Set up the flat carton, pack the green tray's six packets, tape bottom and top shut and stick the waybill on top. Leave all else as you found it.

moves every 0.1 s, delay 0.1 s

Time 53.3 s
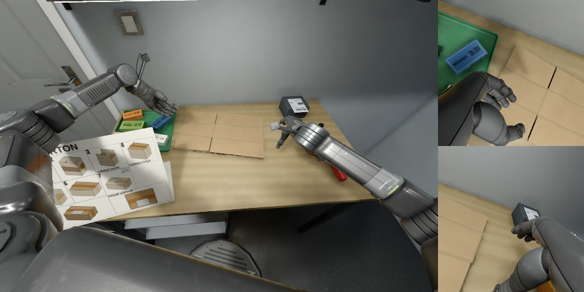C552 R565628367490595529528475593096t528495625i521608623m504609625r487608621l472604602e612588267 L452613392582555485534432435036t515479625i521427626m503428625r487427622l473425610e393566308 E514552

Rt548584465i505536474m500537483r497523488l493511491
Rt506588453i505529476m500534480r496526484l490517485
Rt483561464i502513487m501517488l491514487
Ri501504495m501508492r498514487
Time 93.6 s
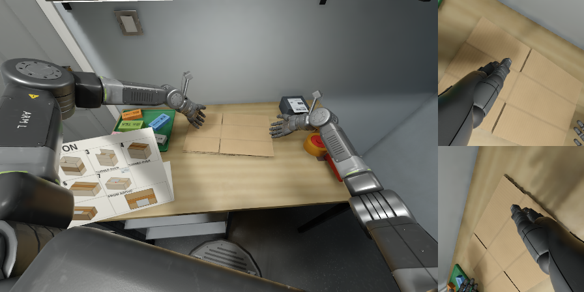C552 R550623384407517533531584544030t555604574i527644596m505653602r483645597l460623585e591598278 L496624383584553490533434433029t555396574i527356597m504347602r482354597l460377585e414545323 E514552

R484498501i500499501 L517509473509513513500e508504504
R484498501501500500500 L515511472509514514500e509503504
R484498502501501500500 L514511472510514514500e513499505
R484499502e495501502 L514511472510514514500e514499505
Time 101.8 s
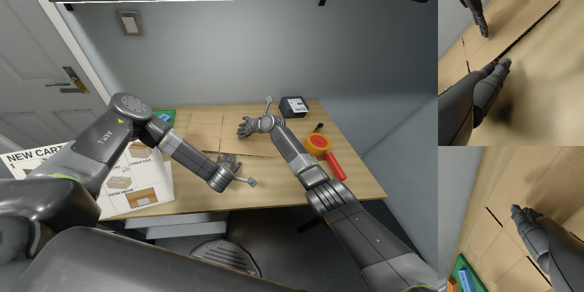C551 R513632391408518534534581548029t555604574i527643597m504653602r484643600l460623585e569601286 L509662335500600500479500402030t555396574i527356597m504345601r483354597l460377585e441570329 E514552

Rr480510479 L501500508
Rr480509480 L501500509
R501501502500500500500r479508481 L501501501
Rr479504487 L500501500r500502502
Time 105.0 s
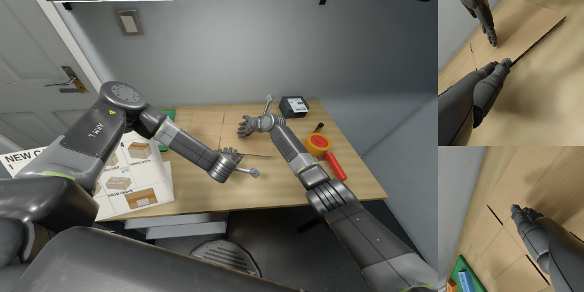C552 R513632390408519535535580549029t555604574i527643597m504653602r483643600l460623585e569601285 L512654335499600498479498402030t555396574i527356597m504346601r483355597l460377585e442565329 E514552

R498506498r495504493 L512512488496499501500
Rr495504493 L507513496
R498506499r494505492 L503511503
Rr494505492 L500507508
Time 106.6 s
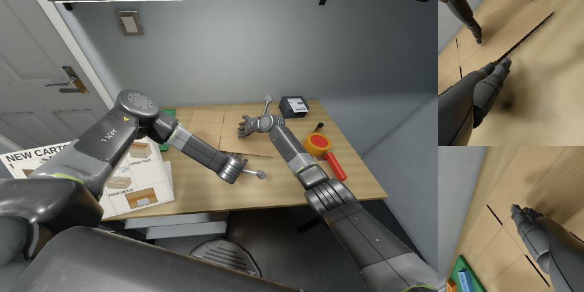C551 R512632391408519535535579549029t555604574i527643597m504653602r484644596l460623585e569601286 L516661337499600496480496402029t555396574i527356597m504348604r483355597l460377585e447569329 E514552

Rr490506493 L500505504507500499500m501498497
Rr489509488 L500506505509501498500
Rr489507492 L500505505508501498500m501495494
Rr488509489 L501502506508500498500
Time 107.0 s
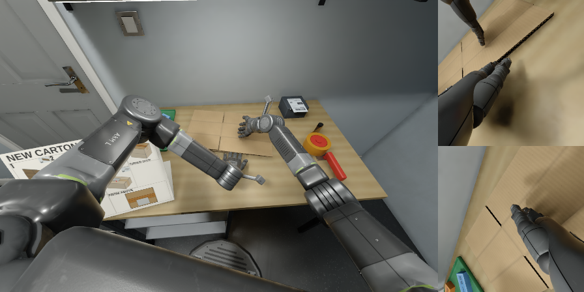C551 R513632391409520535536579549029t555604574i527643597m504653602r484643598l460623585e569601287 L516663338500600504480504402028t555396574i527356597m504350605r483355597l460377585e447572329 E514552

Rr488508490 L501498506506500499500m501494493
Rr487506491 L501495506505500499500m501494492e503498500
Rr487506491 L501493507504500499500m501493492
Rr486506491 L501491507m501493492
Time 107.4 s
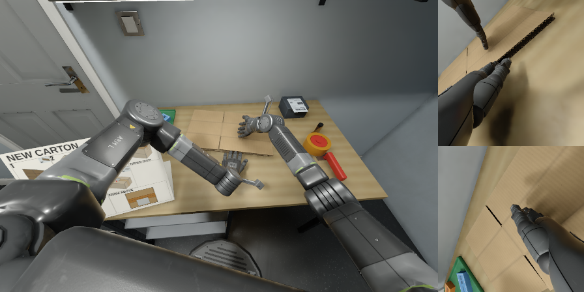C551 R512632392409520535537579550029t555604574i527643597m504653602r485644599l460623585e569601287 L516663339502599513480513403028t555396574i527356597m504350605r483355597l460377585e448574328 E514552

Rr486506492 L501492507502500500500m501492491
Rr484506490 Lm501493491
hold
Rr483504492 Lm501491488
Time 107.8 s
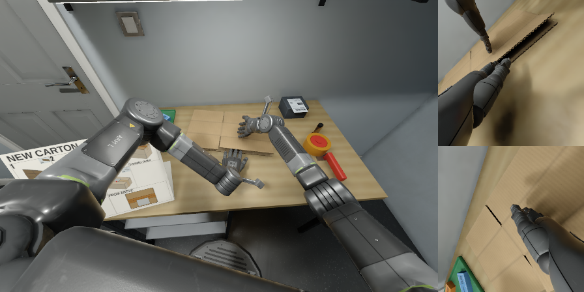C551 R512633392408520535536578550029t555604574i527643597m504653602r485644599l460623585e568601286 L517661340502599515480515403029t555396574i527356597m505348604r483355597l460377585e448573328 E514552

Rr483506488 Lm500492490
Rr482507488 L501495504m500492489
Rr481507487 L501489506
L500485507
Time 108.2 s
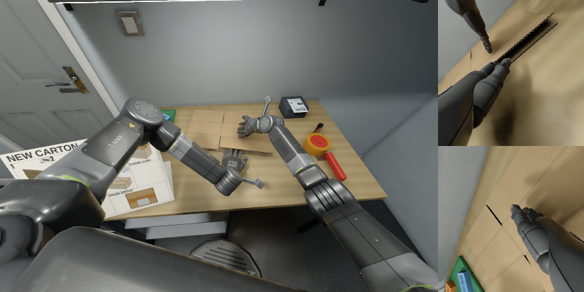C551 R512633392408519535536578551029t555604574i527643597m504653602r485644599l460623585e568601286 L517661340503599515480515403029t555396574i527356597m505348604r483355597l460377585e448572329 E514552

Rr481505489 L497492503500500500500m500492488
Rr481506487 L493501499m500492488
Rr480506487 L489509496499500500500
Rr480505489 L487511497498500500500m498492489
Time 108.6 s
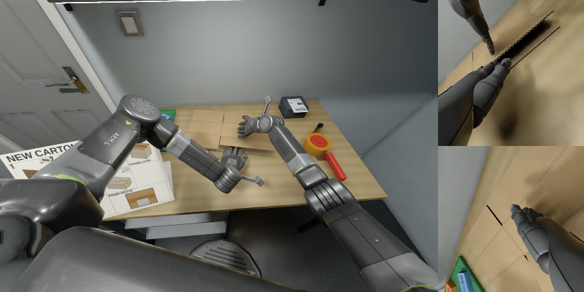C551 R512633392408519535536578551029t555604574i527643597m504653602r484644598l460623585e568601286 L515660340502599514479514403030t555396574i527356597m507345599r483355597l460377585e445572328 E514552

Rr480506489 L488511502498500500500m497492489e486509497
Rr480506488 L490509508498499500500m496494492e486509497
L494505516499499500500m496497495
Rr480505489 L498501521
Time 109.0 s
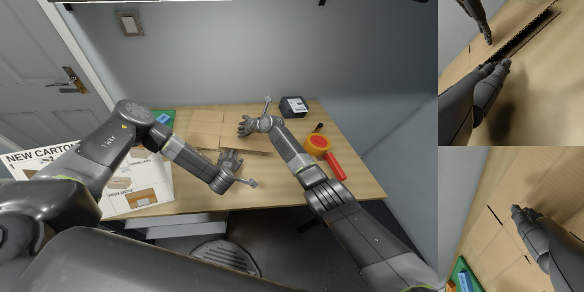C551 R512632392408519535536578551029t555604574i527643597m504653602r483644597l460623585e569601286 L511664340502599510479510403033t555396574i527356597m505340592r483355597l460377585e441575328 E514552

Rr480506488 L500500523m498499498
Rr480505490 L501501521m498499499
L501504515m499499499
Rr480505490 L501506508m500499500
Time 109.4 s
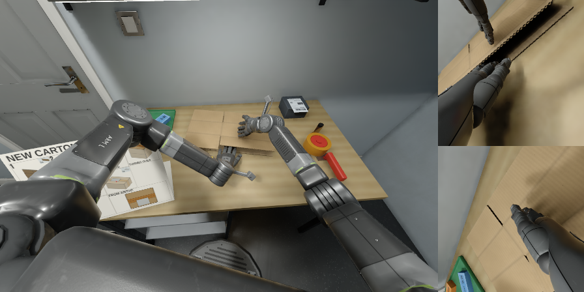C551 R512632392408519535536578551029t555604574i527643597m504653602r483644597l460623585e569601286 L511665348502599510480510403032t555396574i527356597m503342596r483355597l460377585e440575327 E514552

L501505504r500501501
Lm501501502r500501502
Rr479505490 Li500501501m501504505
hold
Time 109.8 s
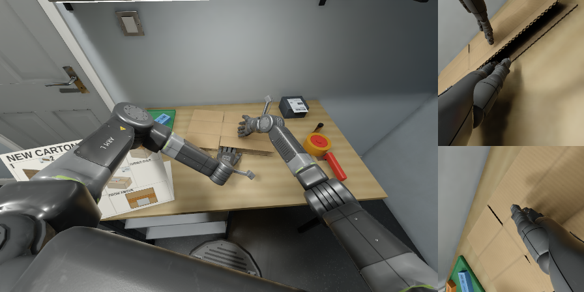C551 R512632392408519535536578552029t555604574i527643597m504653602r483645597l460623585e569601286 L511666349502599512480512403032t555396574i527356596m503343597r483354596l460377585e441576327 E514552

Rr479505488 L500501501m502504504
Lm502504504r499502502
Lm502504504
Rr479505487 Lr499502502
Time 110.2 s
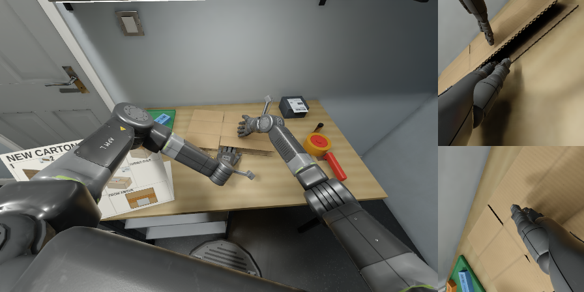C551 R512632392408519535536578552029t555604574i527643597m504653602r483645598l460623585e569601286 L511666349502599512480513403031t555396574i527357597m503344599r483354597l460377585e441576327 E514552

Rr479505488
R502508496r479506487 L500502500m502503504
R501495496r479505487 L500504500m502504505r499502503
R505483495r479506486 L499505499
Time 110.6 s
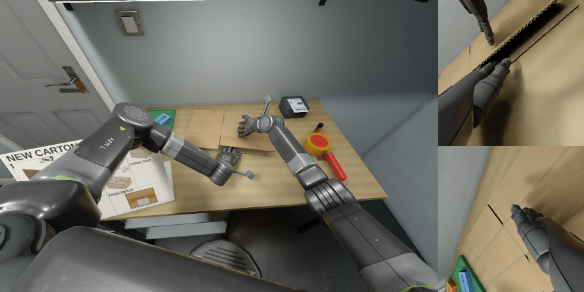C551 R512632392408519534536578552029t555604574i527643597m504653602r482645598l460623585e569601286 L511666349502599512480513403031t555396574i527357597m503344599r483354597l460377585e441576327 E514552

R514477494494501502500r483503490 L499505499i500501501m503506507r499502502
R528477493494501501500r492502493 L499505498r499503503
R542483491494501499500r499500499 Lm502507508r499502501
R552489488494501498500r512498507e535493491 Lm502507508r499502502
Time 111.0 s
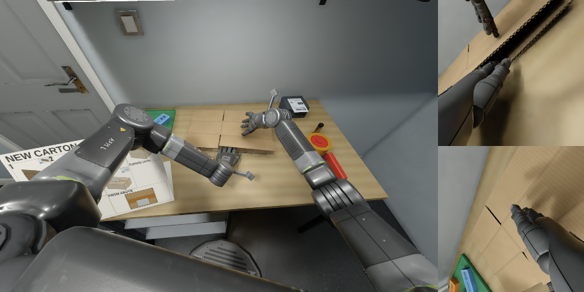C551 R519624389408521534536582546029t555604574i527643597m504653602r461650584l460623585e577600284 L511667349503599514480514403031t555396574i527356596m504344599r483355597l460377585e441577326 E514552

R556491487493502497500r516497510 Lm502508509r499503502
R556491487493501497500r515496510
R555492487494501497500r509496507 Lm502509510r499503503
R552497489495501497500r506497504 Lr499503503
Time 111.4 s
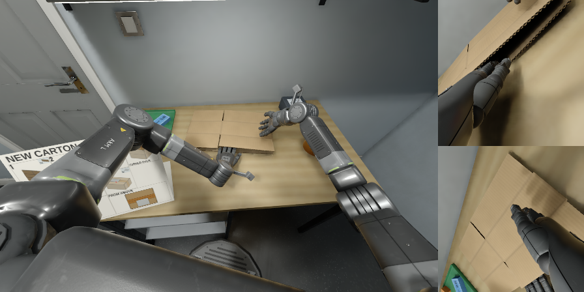C551 R541621384410528534540584537029t555604574i527643597m504653602r477647594l460623585e590597280 L511667349503599514480514403030t555396574i527357597m504345599r482356597l460377585e440577326 E514552

R548507491 Li499501502m502510510
R537513494498500499500 Lm502510510r499503504
R520511496r501500500 Lm502510511
R506503498 Li499500500m502510511
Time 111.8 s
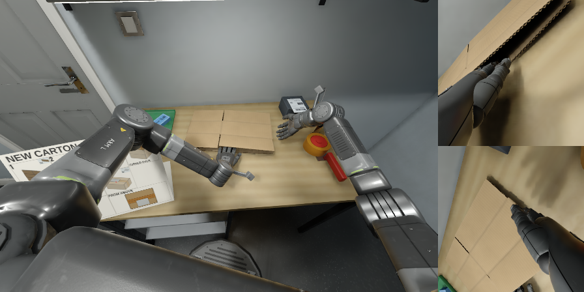C551 R558624381411531534542584533029t555604574i527643597m504653602r482645597l460623585e595596277 L511667349503599514480514403030t555396574i527357597m504345600r482356598l460377585e440577326 E514552

Lr499501502
hold
Li501500500
Lm502511511r500503503
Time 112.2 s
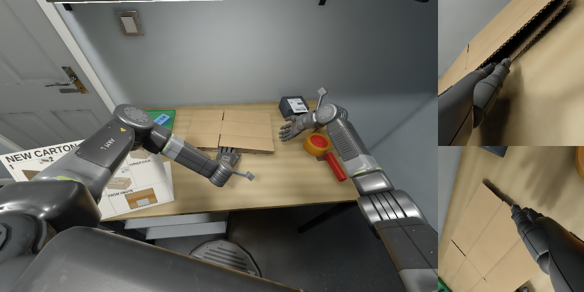C551 R559625381411531534542584533029t555604574i527643597m504653602r482645597l460623585e596596277 L511667349503599514480515403030t555396574i526356597m504345600r482355598l460377585e440577326 E514552

R499499500 Li501500500r500504504
R498500501 Li500501500r500503503
Lm502511511r500501500
Lm502512511
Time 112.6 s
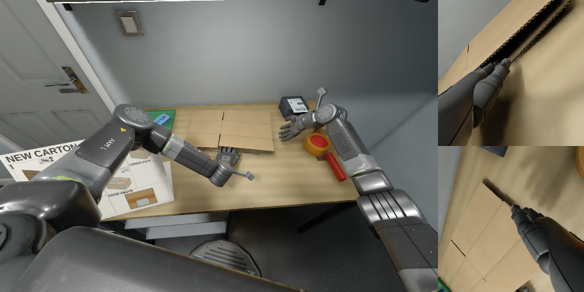C551 R558625381411531534542584533029t555604574i527643597m504653602r482645597l460623585e595596277 L511667350503599515480515403030t555396574i527357597m504346601r482356599l460377585e440577326 E514552

R499498500 Li500499500r500500499
Lm502512512r500501501
Lr499500500
R502506500500500505500 Li500500499
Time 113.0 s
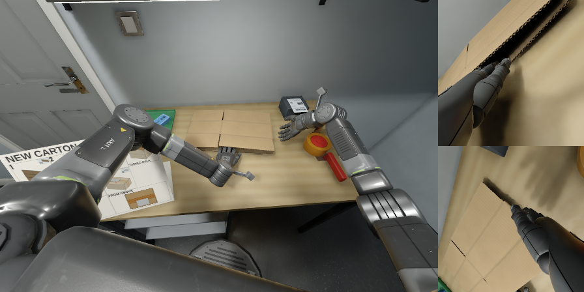C551 R558625381411531534542584533029t555604574i527643597m504653602r482645597l460623585e595596277 L511667349503599514480515403030t555396574i527356597m505346600r482356597l460377585e440577326 E514552

R505515501501499512500 Li500499498m502513513r500500501
R505520502501499517500
R503517502502500518500 Li500499499
R498507502502500515500
